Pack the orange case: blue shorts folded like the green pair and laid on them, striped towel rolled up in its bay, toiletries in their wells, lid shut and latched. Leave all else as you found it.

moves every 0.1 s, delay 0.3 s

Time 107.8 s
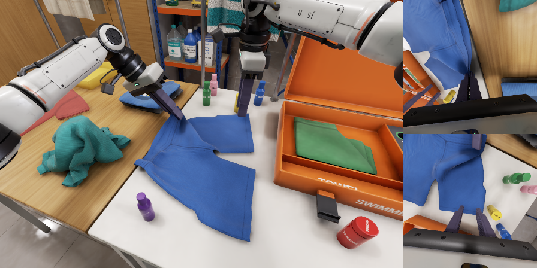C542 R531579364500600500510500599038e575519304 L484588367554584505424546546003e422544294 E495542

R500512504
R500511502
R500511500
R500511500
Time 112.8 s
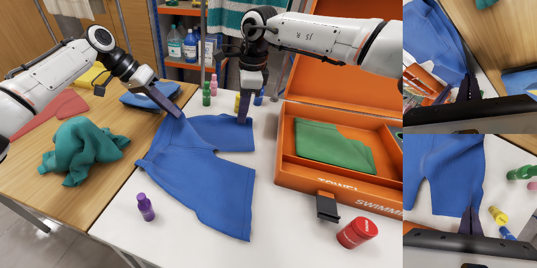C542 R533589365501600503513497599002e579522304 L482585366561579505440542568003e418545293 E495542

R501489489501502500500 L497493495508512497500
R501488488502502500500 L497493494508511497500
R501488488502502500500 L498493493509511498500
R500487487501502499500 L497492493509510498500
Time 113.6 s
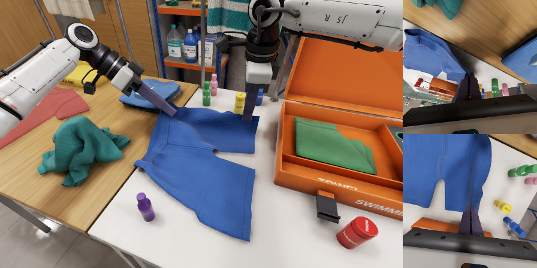C542 R534579355503600509518491598002e588515299 L480579362569572502474524594003e412548290 E495542

R499486484 L496491490508510498500
R498486484501502500500 L497491490509510498500
R497487484501502500500 L497492490509510498500
R496487484502502499500 L496492490509511498500
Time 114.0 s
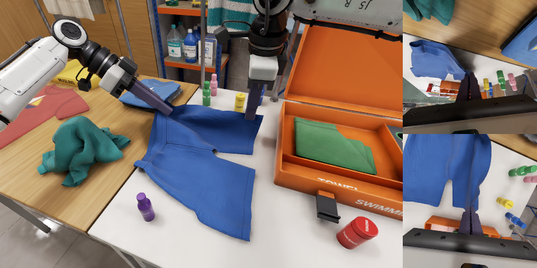C542 R533573348504599512521488597002e592511296 L478575357572569500489511599003e408549288 E495542

R496486483502502499500 L496492490510511499500e491497495
R496485483502502499500 L496491489511510500500e490498495
R496485482 L496490489511510500500e492499496
R495486483502501500500 L496492489510511500500
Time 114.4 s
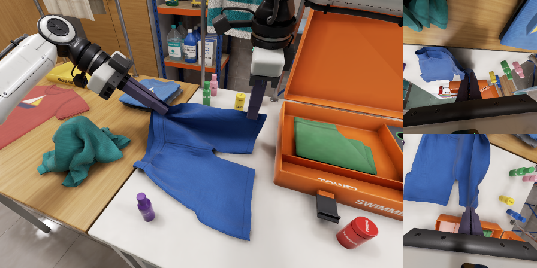C542 R532567341505599514523485596002e594508294 L477571353574567498505497600003e405550287 E495542

R495488483502502499500 L497493489510511499500
R495491483502502499500 L497495489511511499500
R495495485502501500500 L496497490511511500500
R496499486502501499500 L497499490510511501500
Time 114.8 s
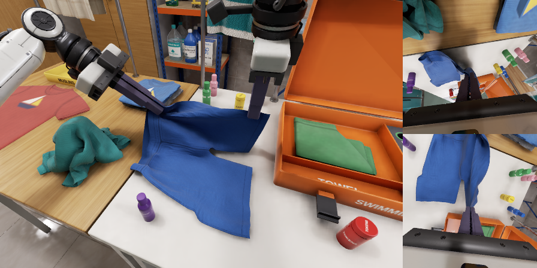C542 R530560333506598517525482595002e594504291 L475568348574567498521480596003e401550284 E495542

R496503487502501499500 L497502490510511501500
R496506488503500499500e499495497 L496506490511511501500
R496509488503500499500 L497508491511510502500
R496511488503500499500 L498508491510510502500
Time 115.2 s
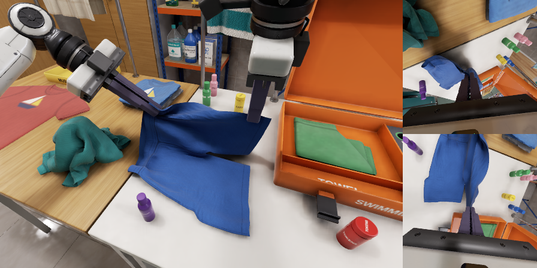C542 R528558327507598520527479594002e594501290 L474566344574567497535466588003e398551282 E495542

R497512489503500499500 L497508491510511502500
R497513488503500499500 L497509491510511501500
R496513488503500499500 L497509491510511501500
R496512488503500499500 L497509491510511503500
